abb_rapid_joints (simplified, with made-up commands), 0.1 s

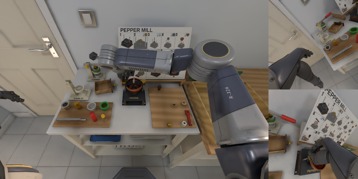R joints -5 100 -99 71 65 -91 100, 555 58 155, 0 1 -100, 91 -42 0, 0, tips 28 50 118, 24 56 125, 7 58 126, -10 43 56, -22 41 51. L joints -80 -59 137 109 74 -103 -11, 329 479 196, 0 0 -100, -100 0 0, 96, tips 15 12 123, 21 -106 124, 4 -106 125, -13 -107 122, -28 -104 102. Torso joints 559. Base. Head 0 49. Camera 114 3 578, 66 0 -75, 0 -100 0
T_ROB_R: MoveAbsJ [-4.5,99.6,-98.5,70.6,65.3,-90.5,100.3], v10, fine, tool0;
T_ROB_R: g_MoveTo 0.0;
T_ROB_R: Set_thumb [28.4,50.3,118.4];
T_ROB_R: Set_index [23.7,55.5,125.0];
T_ROB_R: Set_middle [6.6,58.2,125.5];
T_ROB_R: Set_ring [-10.5,42.8,56.2];
T_ROB_R: Set_little [-21.7,41.5,50.9];
T_ROB_L: MoveAbsJ [-80.4,-59.0,136.9,108.6,74.2,-103.2,-11.2], v10, fine, tool0;
T_ROB_L: g_MoveTo 96.0;
T_ROB_L: Set_thumb [15.0,12.1,123.1];
T_ROB_L: Set_index [21.1,-105.7,124.2];
T_ROB_L: Set_middle [4.0,-106.2,125.3];
T_ROB_L: Set_ring [-12.5,-106.9,121.5];
T_ROB_L: Set_little [-28.1,-104.4,102.2];
Set_torso [559.3];
Set_base [0.0,0.0,0.0];
Set_head [0.1,48.7];

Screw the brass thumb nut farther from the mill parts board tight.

T_ROB_R: MoveAbsJ [-4.6,99.6,-98.4,70.5,65.4,-90.7,100.1], v10, fine, tool0;
T_ROB_R: Set_thumb [18.7,58.8,114.5];
T_ROB_R: Set_index [21.4,42.5,120.2];
T_ROB_R: Set_middle [5.6,45.4,118.8];
T_ROB_R: Set_ring [-10.3,42.7,56.0];
T_ROB_R: Set_little [-21.3,41.5,50.9];
T_ROB_L: MoveAbsJ [-80.3,-59.0,137.0,108.6,74.2,-103.3,-11.3], v10, fine, tool0;
Set_head [0.3,48.7];
